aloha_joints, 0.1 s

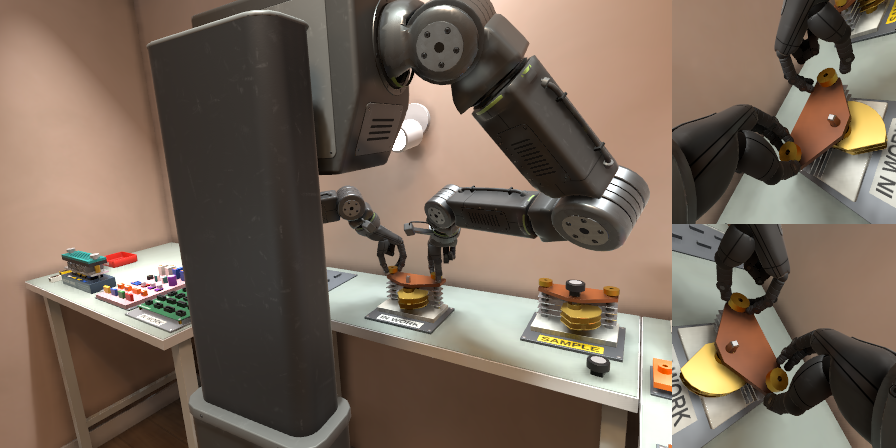R joints 23 38 -64 114 11 -61 46, 411 -72 102, 0 0 -100, 91 42 0, 38, tips 12 14 104, 20 64 105, 5 65 106, -8 34 56, -18 33 50. L joints 16 30 -52 110 17 -60 22, 418 45 102, 0 0 -100, -82 58 0, 18, tips 13 -24 104, 20 -56 105, 6 -55 105, -8 -36 47, -18 -35 43. Torso joints 881. Base. Camera -468 -364 425, 83 53 -20, 52 -85 -8
[0.278, 0.517, -0.911, 1.916, 0.299, -1.050, 0.392, 0.23, 0.013, -0.024, 0.104, 0.020, -0.056, 0.105, 0.006, -0.055, 0.105, -0.008, -0.036, 0.047, -0.018, -0.035, 0.043, 0.400, 0.659, -1.119, 1.982, 0.192, -1.067, 0.801, 0.47, 0.012, 0.014, 0.104, 0.020, 0.064, 0.105, 0.005, 0.065, 0.106, -0.008, 0.034, 0.056, -0.018, 0.033, 0.050, 0.881, 0.000, 0.000, 0.000]

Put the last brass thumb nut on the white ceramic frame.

[0.374, 0.579, -0.984, 1.867, 0.535, -0.944, 0.150, 0.04, 0.016, -0.041, 0.099, 0.019, -0.046, 0.102, 0.005, -0.048, 0.102, -0.009, -0.035, 0.047, -0.018, -0.034, 0.043, 0.400, 0.659, -1.119, 1.981, 0.193, -1.066, 0.800, 0.48, 0.012, 0.014, 0.104, 0.020, 0.065, 0.105, 0.005, 0.065, 0.106, -0.008, 0.034, 0.056, -0.017, 0.033, 0.049, 0.881, 0.000, 0.000, 0.000]
